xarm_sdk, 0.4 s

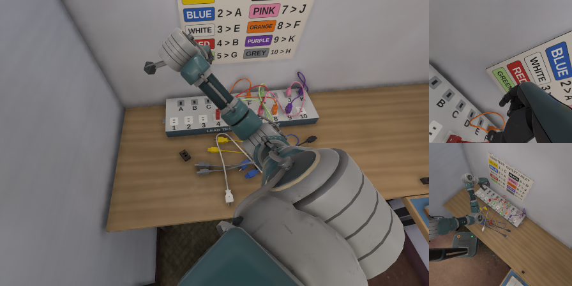R 529 -426 241, -17 -36 -92, 77 -63 10, 31, tips 15 15 124, 15 79 125, 7 43 74, -10 40 66, -21 39 60. Base. Head -45 57. Camera 112 -60 691, 38 -37 -85, -71 -71 0
arm.set_servo_cartesian([528.7, -425.7, 240.5, 173.6, 22.3, 48.2])
arm.set_gripper_position(277)
arm.move_thumb(14.7, 14.7, 124.5)
arm.move_index(14.6, 78.8, 125.2)
arm.move_middle(6.6, 43.1, 74.4)
arm.move_ring(-9.7, 39.9, 66.1)
arm.move_little(-21.5, 38.7, 59.8)
base.move(0.0, 0.0, 0.0)
head.move(-44.8, 57.3)

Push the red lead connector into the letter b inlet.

arm.set_servo_cartesian([523.2, -421.6, 244.9, 173.0, 22.3, 48.0])
arm.set_gripper_position(279)
arm.move_thumb(14.8, 14.5, 124.5)
arm.move_index(14.7, 78.9, 125.2)
arm.move_middle(6.6, 43.1, 74.5)
arm.move_ring(-9.7, 39.9, 66.0)
arm.move_little(-21.3, 38.7, 59.9)
base.move(-4.7, 3.8, -0.1)
